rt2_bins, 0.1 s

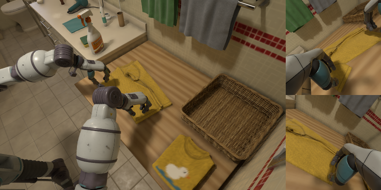R 597 -60 59, 0 0 -100, 100 -10 0, 28, tips 21 34 153, 30 82 155, 6 83 154. L 540 237 62, -1 0 -100, -100 9 1, 29, tips 22 -33 154, 30 -82 155, 6 -83 154. Base. Camera 404 -467 771, 30 53 -79, 82 -57 -7

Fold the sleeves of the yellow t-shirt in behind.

0 127 128 123 128 128 128 194 128 128 128 128 128 128 128 128 128 127 128 122 127 129 128 193 128 128 128 128 128 128 128 128 128 128 128 128
